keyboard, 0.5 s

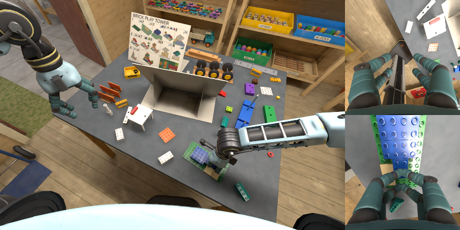R 187 624 172, 6 100 -2, 60 -2 80, 0, tips 18 -4 130, 19 4 128, -19 2 129, -19 -7 129. L -267 336 260, 5 100 -8, 81 1 58, 44, tips 18 30 131, 19 -31 131, -19 -30 131, -19 30 131. Base. Head 4 56. Camera 1467, 0 83 56, 100 0 0

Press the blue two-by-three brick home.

R> a1 r30 thumb 0 -23 12 index 0 26 18 middle 0 26 19 ring 0 -23 17 L> w1 x1
